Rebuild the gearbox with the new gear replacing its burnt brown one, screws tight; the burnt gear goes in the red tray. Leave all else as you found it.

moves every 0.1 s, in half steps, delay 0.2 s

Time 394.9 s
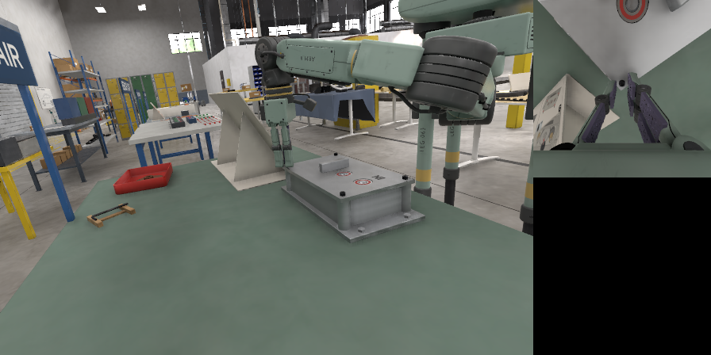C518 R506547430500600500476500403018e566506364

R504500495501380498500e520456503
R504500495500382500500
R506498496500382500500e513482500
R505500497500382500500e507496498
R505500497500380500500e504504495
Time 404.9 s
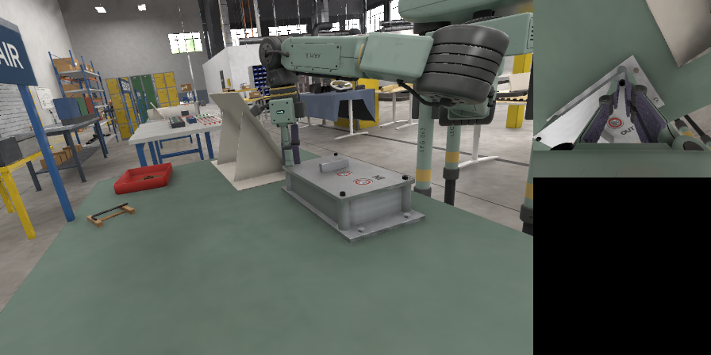C518 R509547429500600500541500591009e569504363

R495498496499618502500e499496502
R494498498499620502500
R494498498500616500500e497498503
R494498500500620500500
R495498503499620502500e499492504
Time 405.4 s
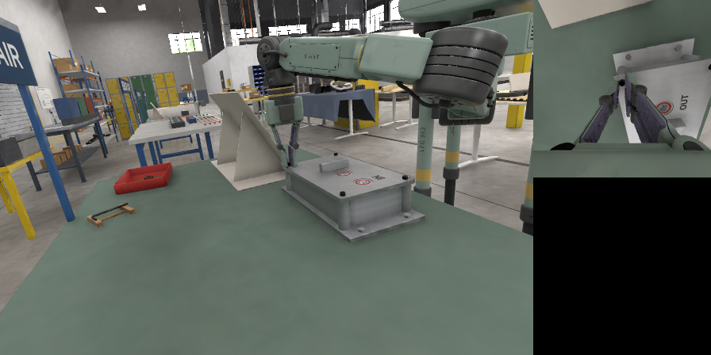C518 R508548428500600500600500503009e568505363

R495498503499620502500e499494502
R496498505500616500500e497496503
R498498506500618500500e496496505
R498498506500618500500
R500498506500620500500e497498503
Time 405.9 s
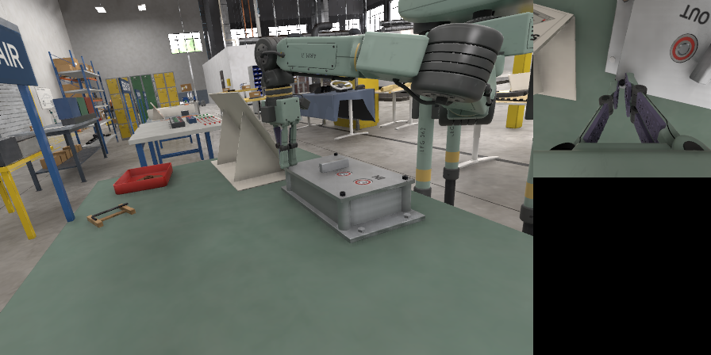C518 R506548429500600500546500411009e568503364

R503498505500610500510
R501498503500570500509
hold
R500500500
hold
